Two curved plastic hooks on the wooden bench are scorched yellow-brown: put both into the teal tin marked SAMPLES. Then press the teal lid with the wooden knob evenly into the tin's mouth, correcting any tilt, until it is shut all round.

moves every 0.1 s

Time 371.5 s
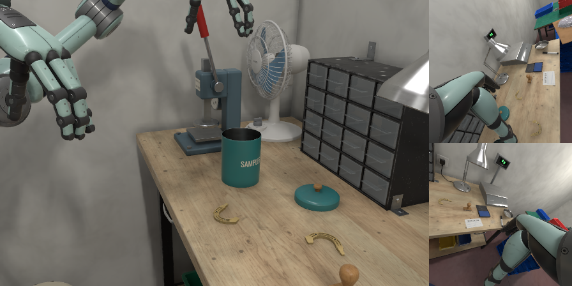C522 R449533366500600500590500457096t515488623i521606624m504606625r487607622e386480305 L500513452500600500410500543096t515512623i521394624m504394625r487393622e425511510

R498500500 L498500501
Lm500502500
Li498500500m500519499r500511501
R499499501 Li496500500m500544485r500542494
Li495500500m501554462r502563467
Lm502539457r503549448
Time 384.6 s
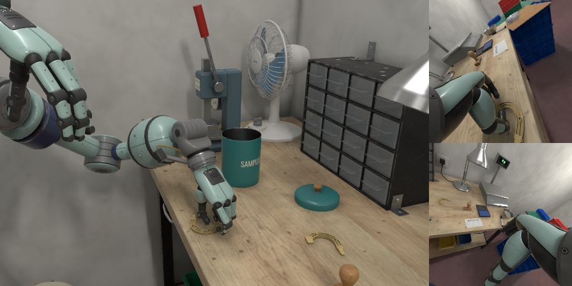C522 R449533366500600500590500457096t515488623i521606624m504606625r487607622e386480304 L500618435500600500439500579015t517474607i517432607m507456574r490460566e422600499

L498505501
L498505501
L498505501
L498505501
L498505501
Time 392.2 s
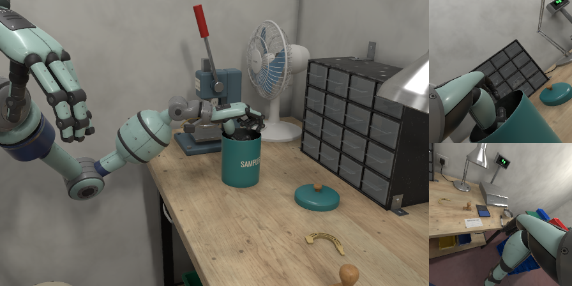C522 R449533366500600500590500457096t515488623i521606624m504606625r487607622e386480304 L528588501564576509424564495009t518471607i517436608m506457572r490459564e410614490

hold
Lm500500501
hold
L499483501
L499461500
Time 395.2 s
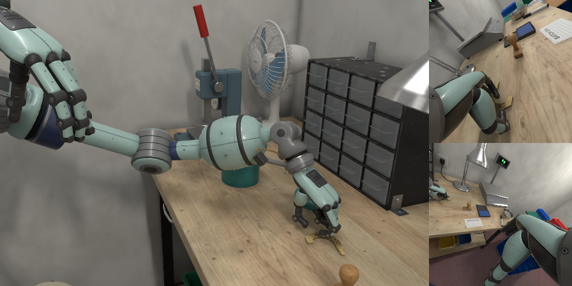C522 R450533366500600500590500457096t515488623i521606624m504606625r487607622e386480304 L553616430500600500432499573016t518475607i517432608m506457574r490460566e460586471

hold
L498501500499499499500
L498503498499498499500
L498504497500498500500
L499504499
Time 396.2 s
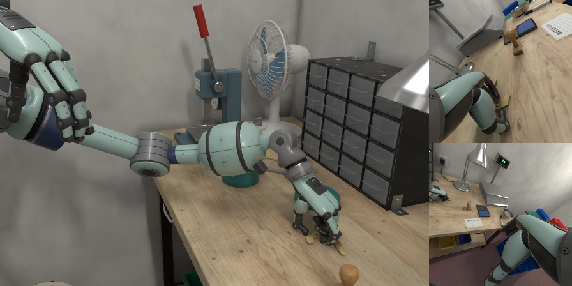C522 R449533366500600500590500457096t515488623i521606624m504606625r487607622e386480304 L554620429500600500430500571015t518475607i518432608m506457574r490460566e459587471

L497505501
R499500500 L497499500
Lt499500500i499500500
L499499501
hold
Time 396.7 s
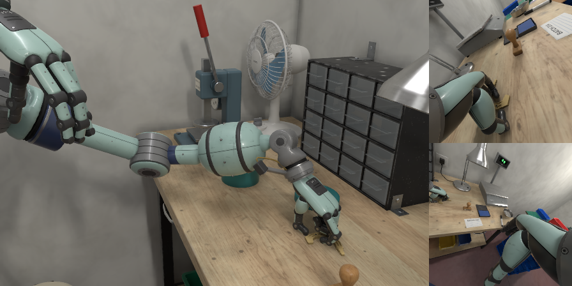C522 R450534365500600500590500457096t515488623i521606624m504606625r487607622e386481304 L554620429500600500430500571015t517475606i517432607m506457574r490460566e459588471

hold
hold
Lt501498500i500502500
Lt501495500i501505500
hold
R498499501 L497499501i500505500
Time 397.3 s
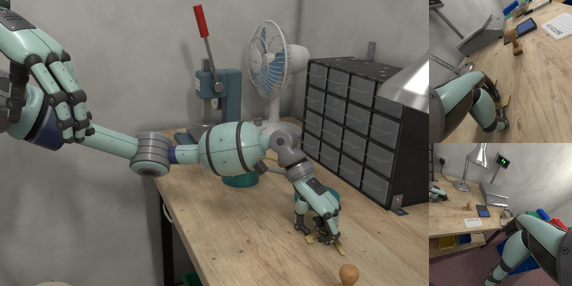C522 R450534365500600500590500457096t515488623i521606624m504606625r487607622e386480304 L554620429500600500430500571009t518470606i518436607m506457574r490460566e459587470

Lt500498500i500505500
Li500505500
Lt500498500i501505500
Lt500497500i501505500
Li500501500
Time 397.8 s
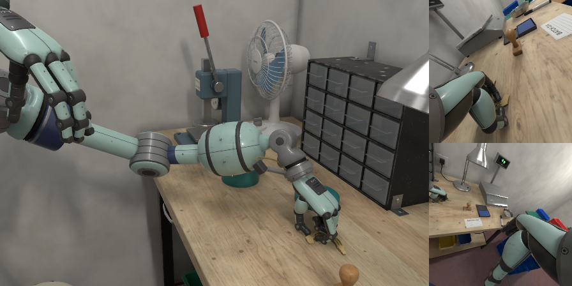C522 R449533365500600500590500457096t515488623i521606624m504606625r487607622e386480304 L553619429500600500430500571004t517468607i519442608m506457574r490460566e459588471

Lt500499499i500502499
Lt501497497i501504497m500500497r500500498
Lt501495497i501506496r500500497
Lm500500497r500500497
Lt500495498i501507497m500500497r500500497
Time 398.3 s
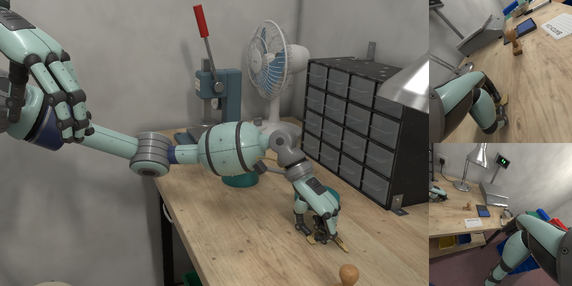C522 R449533365500600500590500457096t515488623i521606624m504606625r487607622e386480304 L553620430500600500430500571002t518467606i518442608m506457571r490460563e459588471

Lm500500497r500500497
Lm500500497r500500497
Lm500500497r500499497
L498498501
L498494501m500500497r500499497
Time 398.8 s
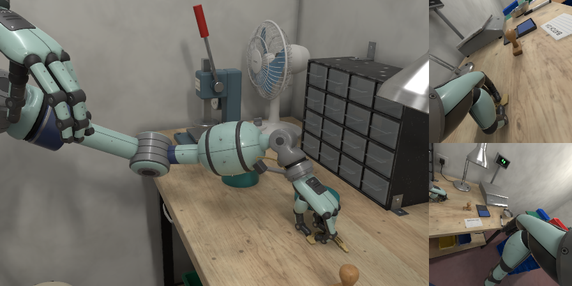C522 R449533365500600500590500457096t515488623i521606624m504606625r487607622e386480304 L553619430500600500430500571002t518467606i518442608m506456566r490459558e459587471

L497490503500499500500
L492485511502496502500
L487481521505492504500m500499498r500499499
L483476529506490505500
L481473533507489506500
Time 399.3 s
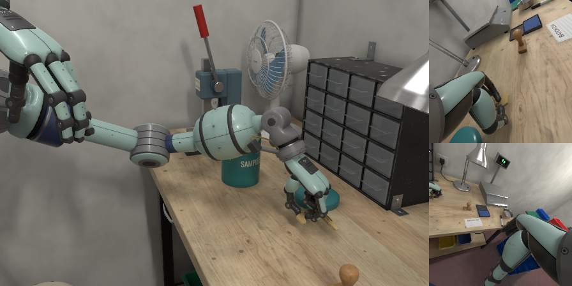C522 R449533365500600500590500457096t515488623i521606624m504606625r487607622e386480304 L548609439493600507422490562003t518467606i518442608m506456563r490457556e458584477

L480471535508488506500
L481471534508488507500
L481470534508488507500
L481470534508488507500
L480471534508488507500
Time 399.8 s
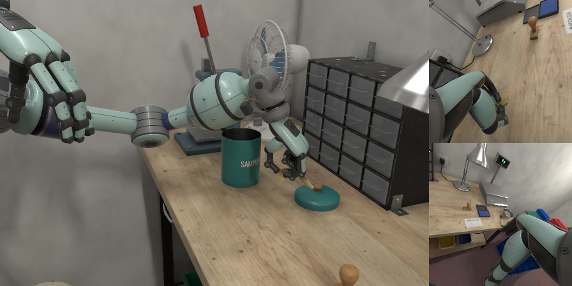C522 R449533365500600500590500457096t515488623i521606624m504606625r487607622e386480304 L537593458478596519413472540003t518467606i518442608m506455563r490457556e456575487

L480471535508487507500
L480471534508488507500
L481471534508488506500e505474505
L481471534508488506500e502467509
L481472534507488506500e501469507
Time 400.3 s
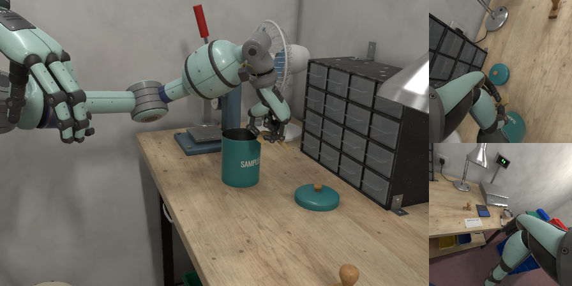C522 R449533365500600500590500457096t515488623i521606624m504606625r487607622e386480304 L526577477461588526411457514003t518467606i518442608m506455563r490457556e454561495

L482476531506490506500e503475502
L483481529506491506500e503482499
L484484529507491505500e501480501
L483490532507490505500e498479505
Re507507497 L481497535507490505500e495483505
